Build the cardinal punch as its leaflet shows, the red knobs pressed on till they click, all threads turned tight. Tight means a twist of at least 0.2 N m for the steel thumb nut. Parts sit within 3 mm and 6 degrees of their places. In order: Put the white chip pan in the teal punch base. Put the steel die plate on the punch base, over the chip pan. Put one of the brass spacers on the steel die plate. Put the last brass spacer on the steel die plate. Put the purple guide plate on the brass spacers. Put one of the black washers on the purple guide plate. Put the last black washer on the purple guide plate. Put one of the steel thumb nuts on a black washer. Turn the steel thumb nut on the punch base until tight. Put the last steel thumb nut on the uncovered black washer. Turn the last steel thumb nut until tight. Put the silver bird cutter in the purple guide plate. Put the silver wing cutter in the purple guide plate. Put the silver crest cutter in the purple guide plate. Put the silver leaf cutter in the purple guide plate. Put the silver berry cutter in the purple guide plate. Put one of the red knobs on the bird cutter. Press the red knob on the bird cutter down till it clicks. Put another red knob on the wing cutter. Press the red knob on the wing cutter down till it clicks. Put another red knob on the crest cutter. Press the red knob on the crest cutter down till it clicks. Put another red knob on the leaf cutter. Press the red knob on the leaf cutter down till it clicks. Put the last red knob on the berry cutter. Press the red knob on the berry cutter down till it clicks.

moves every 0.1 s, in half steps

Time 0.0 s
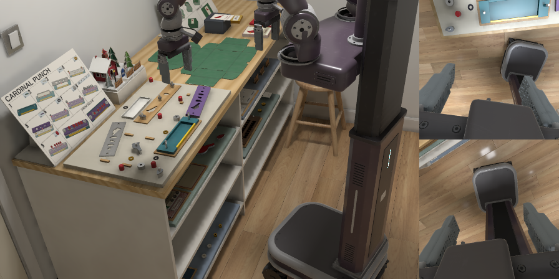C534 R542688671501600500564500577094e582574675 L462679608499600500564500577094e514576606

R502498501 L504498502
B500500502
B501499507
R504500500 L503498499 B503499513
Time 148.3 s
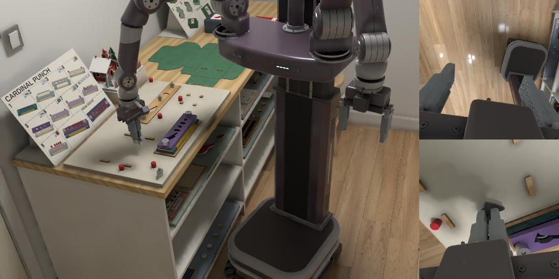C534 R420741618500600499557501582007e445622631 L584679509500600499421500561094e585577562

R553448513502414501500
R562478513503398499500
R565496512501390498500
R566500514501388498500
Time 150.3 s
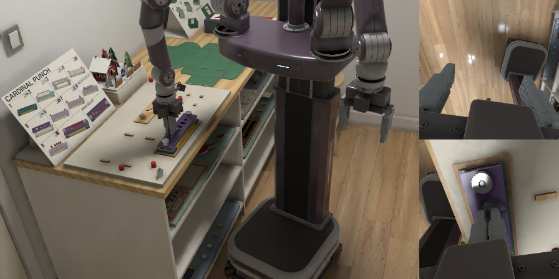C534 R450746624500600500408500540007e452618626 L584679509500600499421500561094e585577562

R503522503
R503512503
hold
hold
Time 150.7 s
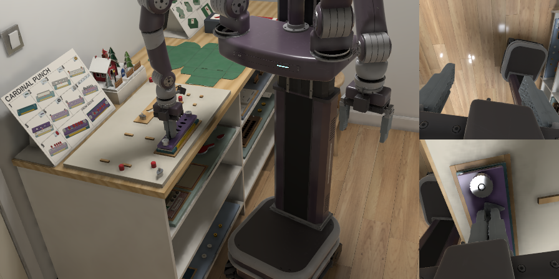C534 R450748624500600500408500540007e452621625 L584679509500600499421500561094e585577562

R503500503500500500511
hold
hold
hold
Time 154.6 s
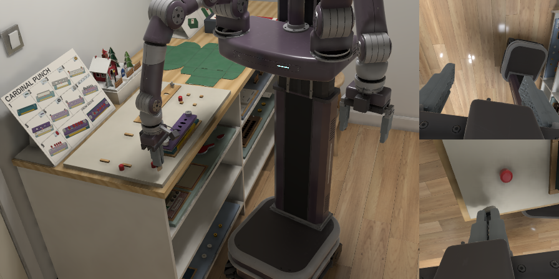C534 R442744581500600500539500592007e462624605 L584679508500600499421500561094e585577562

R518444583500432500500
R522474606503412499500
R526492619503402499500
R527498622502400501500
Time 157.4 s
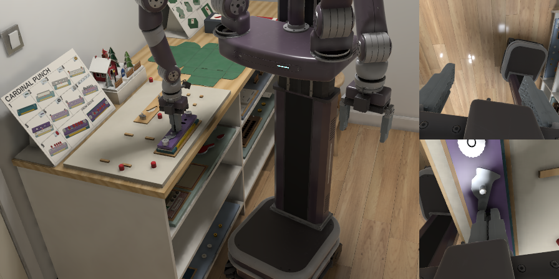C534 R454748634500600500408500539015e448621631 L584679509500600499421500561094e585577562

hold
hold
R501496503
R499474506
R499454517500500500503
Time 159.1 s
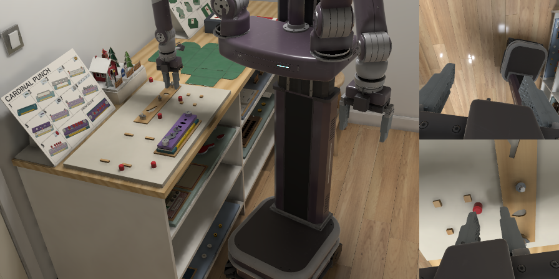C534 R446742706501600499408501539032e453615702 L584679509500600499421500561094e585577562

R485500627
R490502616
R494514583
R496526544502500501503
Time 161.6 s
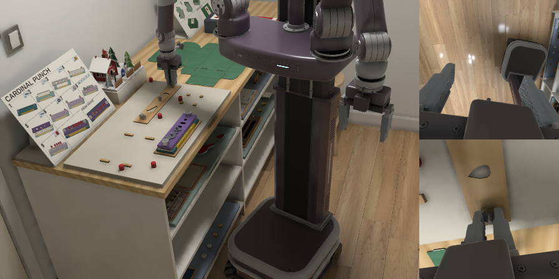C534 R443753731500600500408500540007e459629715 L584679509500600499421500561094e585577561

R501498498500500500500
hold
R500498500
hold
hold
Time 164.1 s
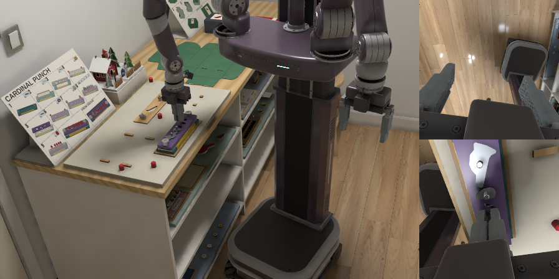C534 R457742640500600500408500540006e452614638 L584679509500600499421500561094e585577562

hold
hold
R500506500
R498514499
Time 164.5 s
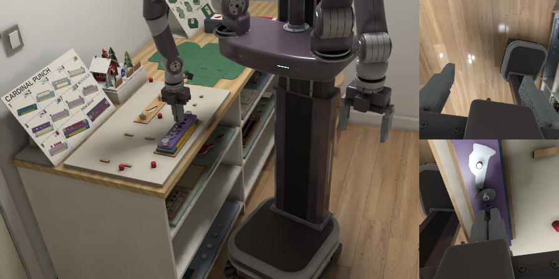C534 R457743640500600500408500540006e452615638 L584679509500600499421500561094e585577561

R500518500
R501518503
R499524502
R499532502
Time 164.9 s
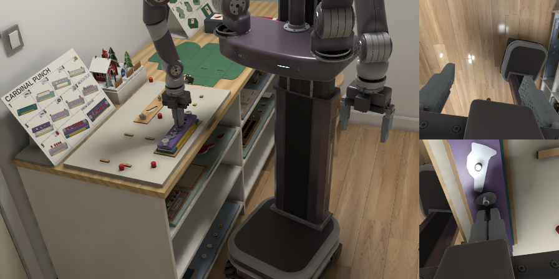C534 R457747640500600500408500540006e451619637 L585679509500600499421500561094e585577561

R500516500
R500504500
hold
hold
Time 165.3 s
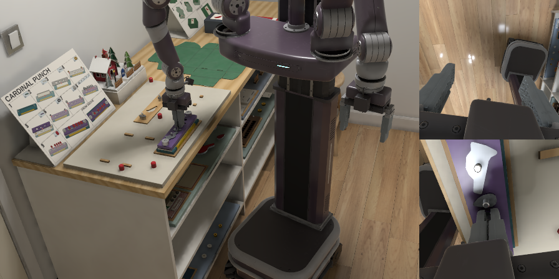C534 R457748640500600500408500540006e450621637 L585679509500600499421500561094e585577561

R500504500500500500512
hold
hold
hold
R499496502
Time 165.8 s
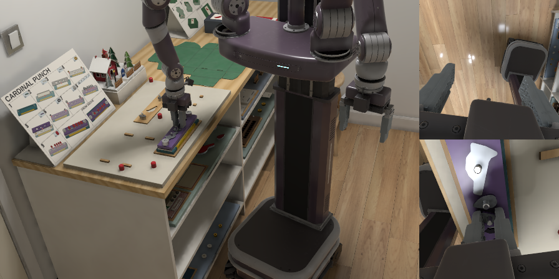C534 R457748640500600500408500540019e450621637 L584679509500600499421500561094e585577561

R498476504
R492458507498500499503
R465462528
R434476554500500500505
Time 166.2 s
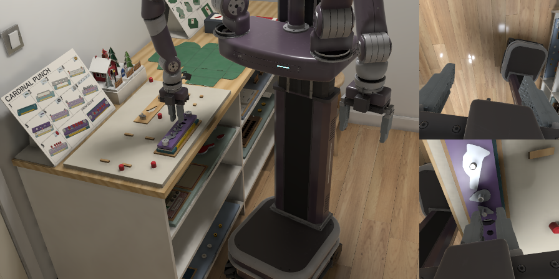C534 R453742642500600500408501540021e450615642 L584679508500600499421500561094e585577562

R414490569
R406498574502500501504e465502574
R403502575e475510570 Le500498496
R405502571500500500503e483516567
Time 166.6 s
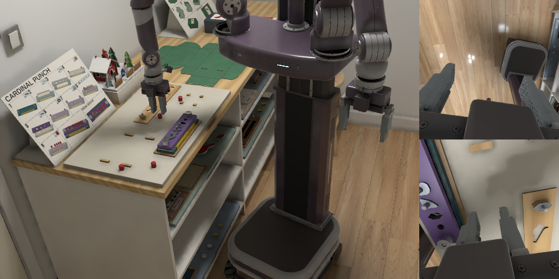C534 R434742656500600500408500540030e443615657 L584679509500600499421500561094e585577561

R412504568500500500500e487522558 Le500502504
R424506562
R450518543
R476528520
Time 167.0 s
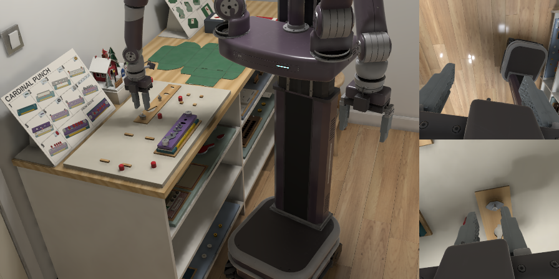C534 R419744668501600499408501540033e440620667 L584679509500600499421500561094e585577561

R493520506
R499506502
hold
hold
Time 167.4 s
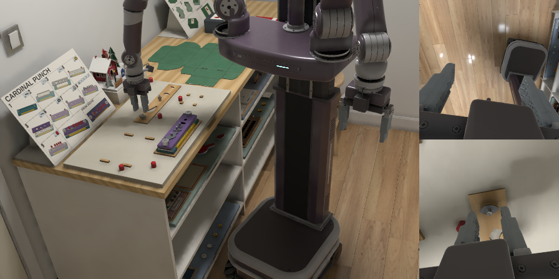C534 R418747669501600500408501540033e440623668 L584679509500600499421500561094e585577561

hold
hold
hold
R503498503
hold
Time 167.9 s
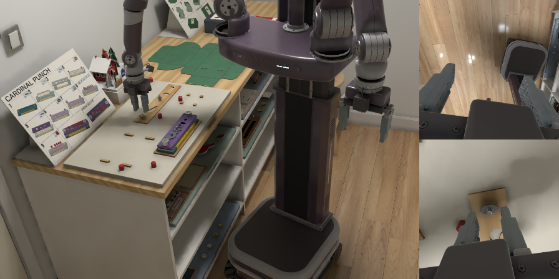C534 R418747669501600500408500540033e440623668 L584679509500600499421500561094e585577561

hold
hold
R502512501500498500487
R503524499
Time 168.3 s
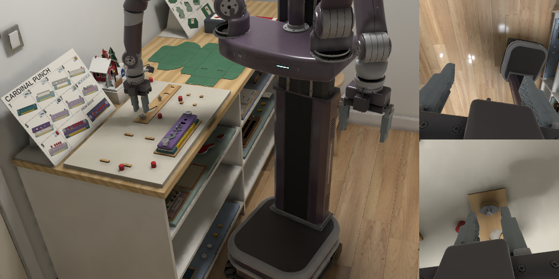C534 R418749669501600500408501539021e439624668 L584679509500600499421500561094e585577561

R503528499
R500522500
R502512501
hold
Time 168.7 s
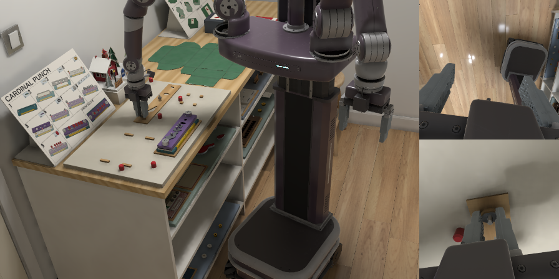C534 R418753669501600500408501539020e438628668 L584679509500600499421500561094e585577561

hold
R501498503499500502480
hold
hold
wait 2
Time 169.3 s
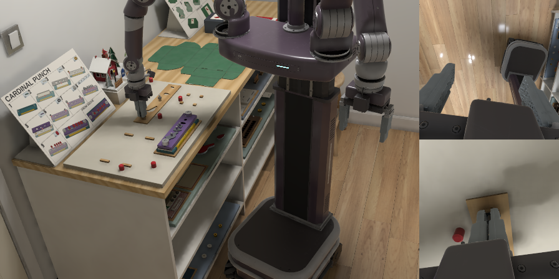C534 R418753669500600500408500539006e438628668 L584679509500600499421500561094e585577561

hold
R502474501
R508446497
R531426485
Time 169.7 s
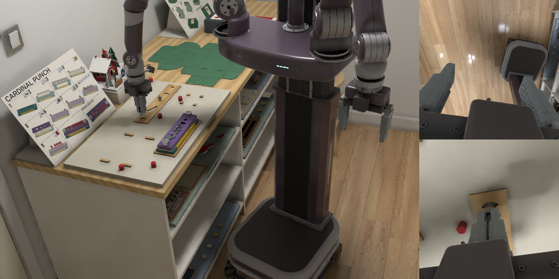C534 R419746668499600500408500539006e440623668 L584679509500600499421500561094e585577561

R554424472
R582448454
R602478443
R610496440
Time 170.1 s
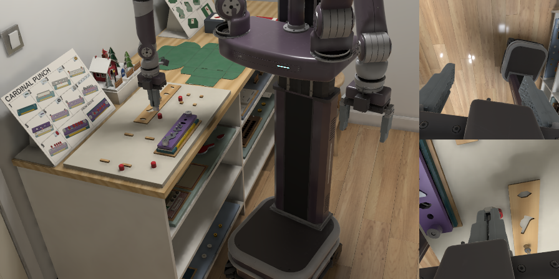C534 R437736658499600500408499539006e446610661 L584679509500600499421500561094e585577561

R610500440
R608504441
R596508447
R566520466e504524451
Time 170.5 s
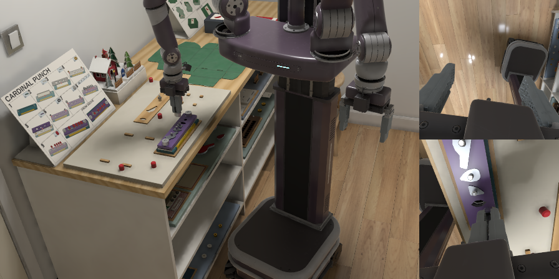C534 R457738647499600501408499539006e453610647 L584679509500600499421500561094e585577561

R533530484
R511524496
hold
hold
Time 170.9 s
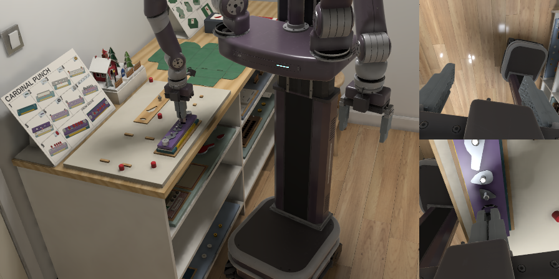C534 R459742646500600500408500539006e452615643 L584679509500600499421500561094e585577561

hold
R501506503
R501512503
R501516503
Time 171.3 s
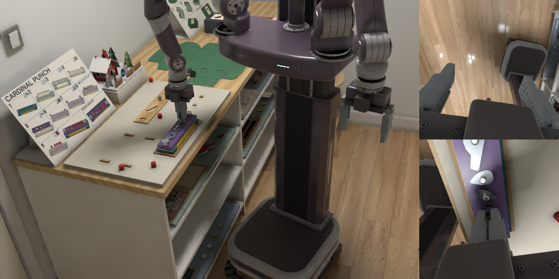C534 R459744646500600500408500539006e451616643 L584679509500600499421500561094e585577561

R501516503
R499520502
R501522503
hold
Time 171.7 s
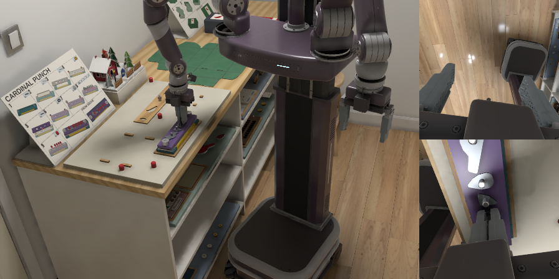C534 R459748646500600500408500539006e450621643 L584679509500600499421500561094e585577561

hold
R502500501
hold
R501498503500500500512
hold
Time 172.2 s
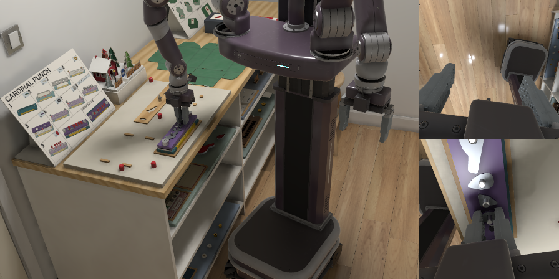C534 R459748646500600500408500539018e450622643 L584679509500600499421500561094e585577561

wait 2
R502496501
R500476504
R496458514500500500503
R480462546
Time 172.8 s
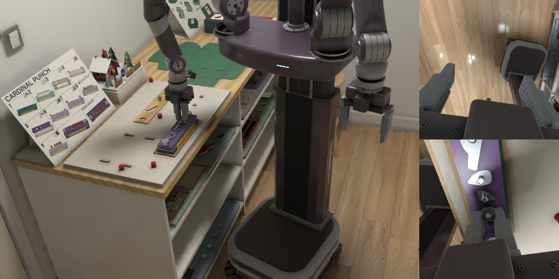C534 R459744647500600500408500539022e451617645 L584679509500600499421500561094e585577561

R461480581500500500503
R453494606
R449500613501498498503
R447502612
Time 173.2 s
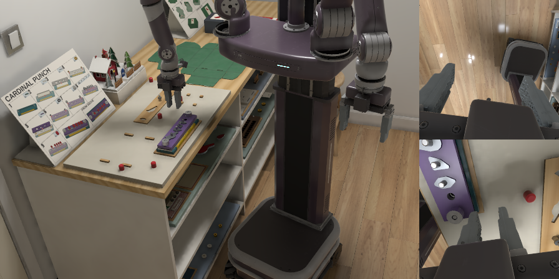C534 R450741666500600499408501538028e448614667 L584679509500600499421500561094e585577561

R447500612502498501503
R450500611e495504590 Le500502500
R451502609502498501503
R450504607
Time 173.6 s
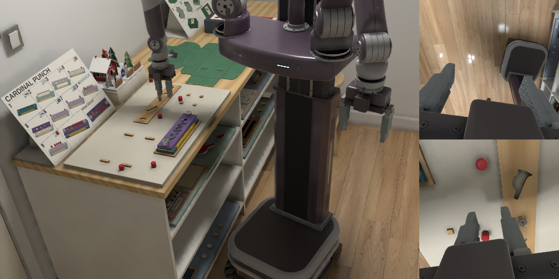C534 R439742689501600500407501537034e446615687 L584679509500600499421500561094e585577561

R452506597
R471516566
R488526532
R497520512
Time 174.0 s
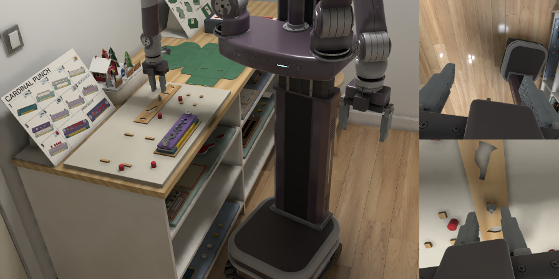C534 R432746703500600499407501537034e447620696 L584679509500600499421500561094e585577561

hold
hold
hold
R501512498500500500486
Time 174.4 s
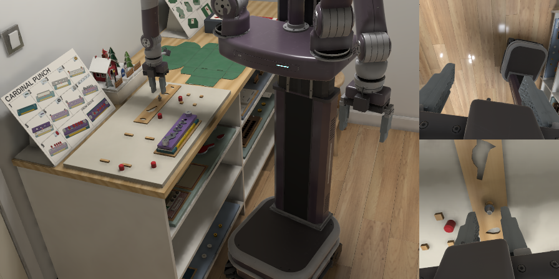C534 R432747704500600500407500537034e447621696 L584679509500600499421500561094e585577561

R501524498
R501526498
R500522500
R502514501
